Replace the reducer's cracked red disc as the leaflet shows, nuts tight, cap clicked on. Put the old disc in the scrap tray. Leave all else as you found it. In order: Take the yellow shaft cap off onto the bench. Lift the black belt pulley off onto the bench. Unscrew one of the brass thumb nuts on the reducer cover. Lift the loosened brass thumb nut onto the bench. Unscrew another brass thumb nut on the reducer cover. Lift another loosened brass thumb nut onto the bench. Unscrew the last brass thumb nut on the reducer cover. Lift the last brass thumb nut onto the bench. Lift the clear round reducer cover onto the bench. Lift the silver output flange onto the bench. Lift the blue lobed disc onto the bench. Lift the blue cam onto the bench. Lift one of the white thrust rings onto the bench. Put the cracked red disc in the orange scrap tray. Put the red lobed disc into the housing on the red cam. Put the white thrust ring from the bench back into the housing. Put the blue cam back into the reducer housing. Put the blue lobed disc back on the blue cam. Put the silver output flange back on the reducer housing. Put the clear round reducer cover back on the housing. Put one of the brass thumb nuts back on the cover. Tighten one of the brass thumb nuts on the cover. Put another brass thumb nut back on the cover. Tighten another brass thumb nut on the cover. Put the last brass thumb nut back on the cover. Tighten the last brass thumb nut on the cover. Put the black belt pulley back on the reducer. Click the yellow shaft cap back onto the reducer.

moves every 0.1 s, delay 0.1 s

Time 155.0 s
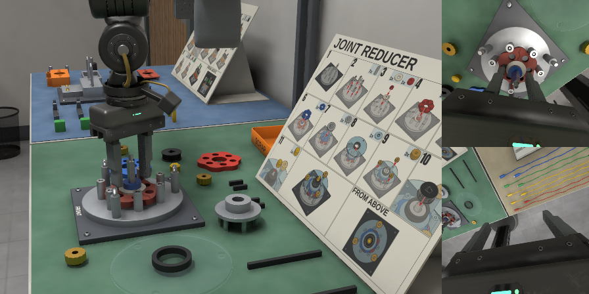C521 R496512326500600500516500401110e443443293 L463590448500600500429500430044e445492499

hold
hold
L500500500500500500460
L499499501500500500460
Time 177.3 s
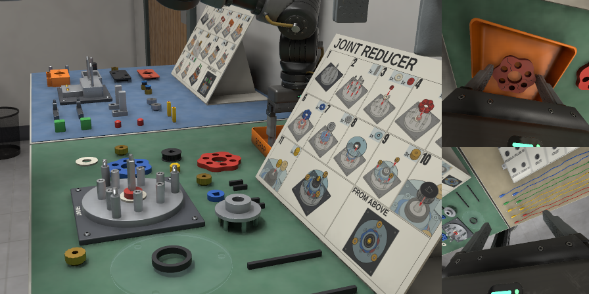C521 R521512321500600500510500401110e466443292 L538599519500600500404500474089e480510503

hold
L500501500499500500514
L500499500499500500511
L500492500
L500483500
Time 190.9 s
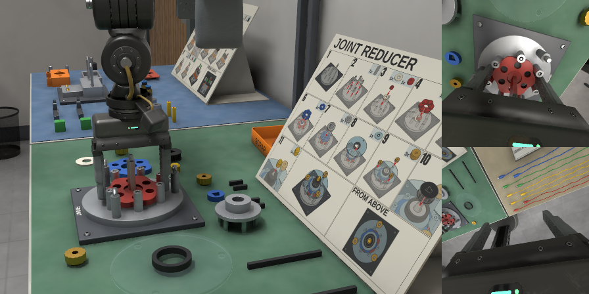C521 R497512325500600500515500401110e444443293 L464593445500600500405500468089e449495496

hold
L500498500
L500491500
L500481500
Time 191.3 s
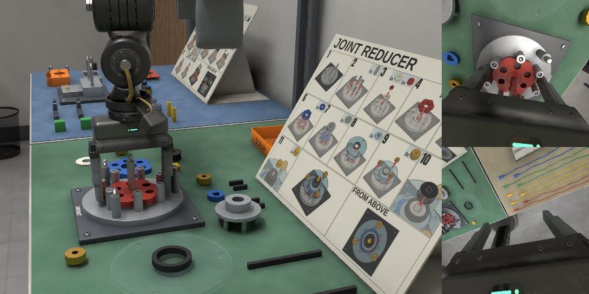C521 R497512325500600500515500401110e444443293 L464594445500600500405500468097e449495496

L500471500
L500465500e494472500
L498464502e492470501
L496467506501500500460
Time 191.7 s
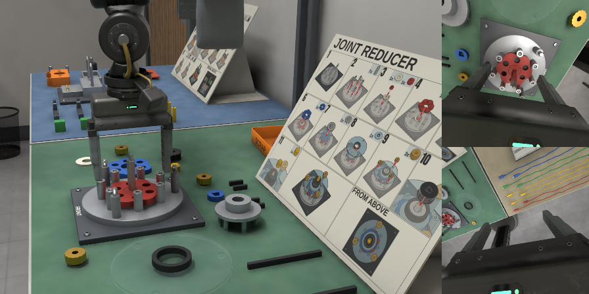C521 R497512325500600500515500401110e444443293 L464583445500600500405500468097e447487497

L490478517
L483489529
L476496541
L472499547
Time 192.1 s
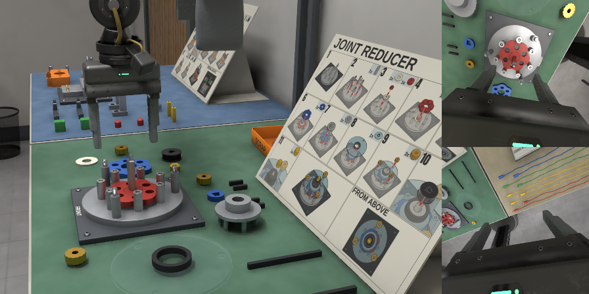C521 R497512325500600500515500401110e444443293 L461573449500600501405501468077e442479504

L471500548
L470500549e461501544
L471500548e457502544
L471500548e453505543
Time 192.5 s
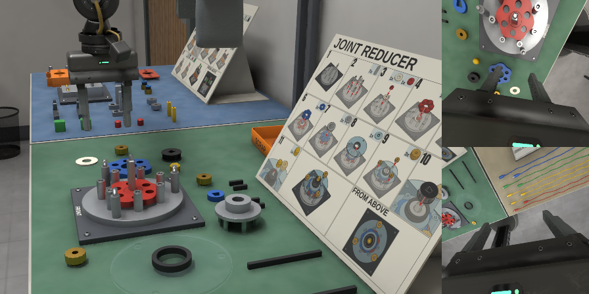C521 R497512325500600500515500401110e444443293 L448573471501600500405501467057e427480523

L471502548e450508541
L471506547
L476517540
L482528530
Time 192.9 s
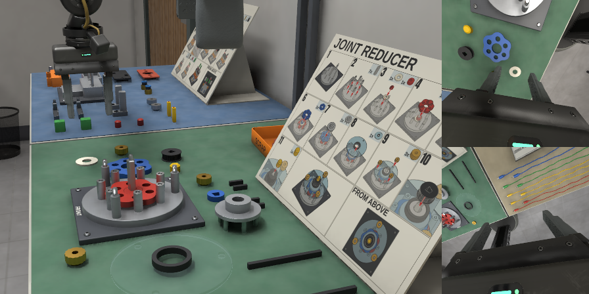C521 R497512325500600500515500401110e444443293 L436574491501600500405501468057e407484539

L490537518
L496540508
L499535502500500500500
L499524500
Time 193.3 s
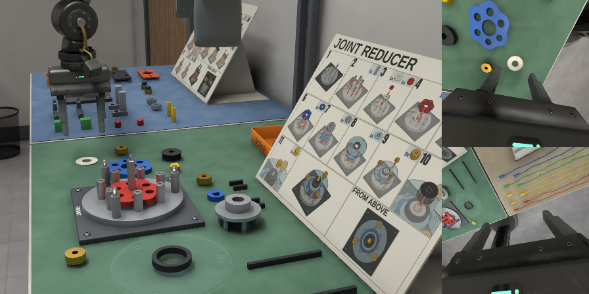C521 R497512325500600500515500401110e443443293 L431588500500600500405500468057e400495545

L500511500e503503499
L500503500
hold
hold
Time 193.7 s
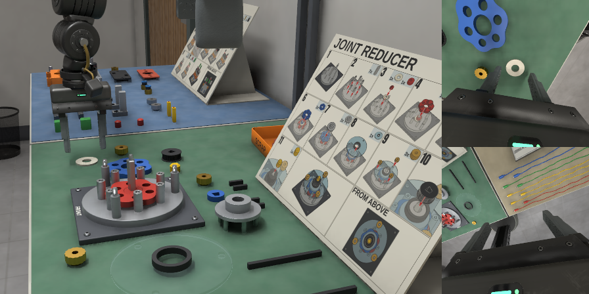C521 R497512325500600500515500401110e444443293 L431595500500600500405500468057e401498545

L500507500
L500514500
L500517500
L500515500
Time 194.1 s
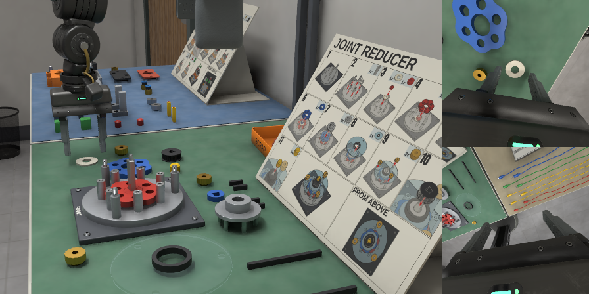C521 R497512325500600500515500401110e443443293 L431596500500600500405500468057e402499545

L500509500
hold
hold
L500499499500500500460
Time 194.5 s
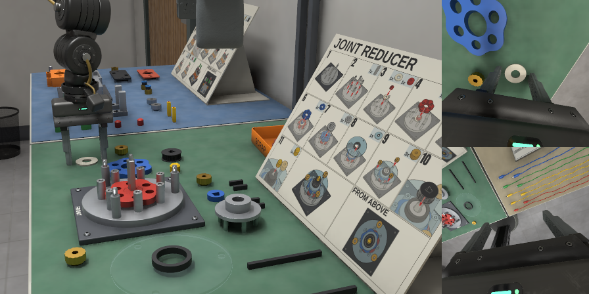C521 R497512325500600500515500401110e443443293 L431601500500600500405500468057e403502544

L500500500500500500460
L500500500500500500460
L500500500500500500460
L500498500500500500490
L500490500500500500490
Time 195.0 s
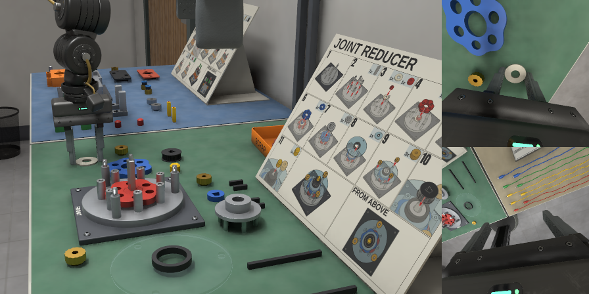C521 R497512325500600500515500401110e443443293 L431601500500600500405500468042e403502544

L500480500500500500490
L500465500
L500454498
L503451493e499467495
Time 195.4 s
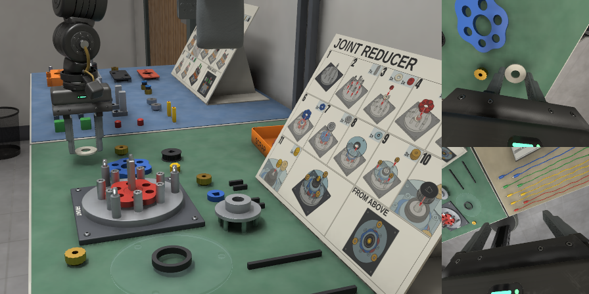C521 R497512325500600500515500401110e444443293 L431593500501600500405500468042e401498545

L509454485e510465489
L517466472e527471481
L524480461
L529491454
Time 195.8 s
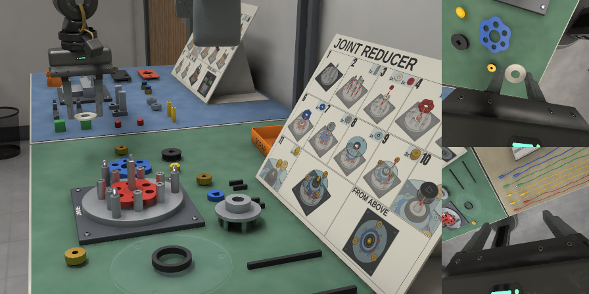C521 R497512325500600500515500401110e444443293 L434575494501600500405501467042e404485541

L530497452
L529499451
L528500451e543493456
L529500451
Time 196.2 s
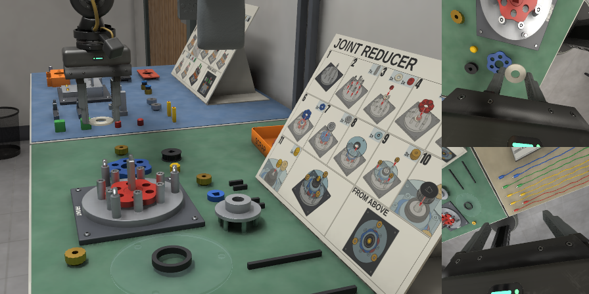C521 R497512325500600500515500401110e444443293 L447573474500600501405500468042e425481526

L529500452
L527500455
L523501463
L515506475
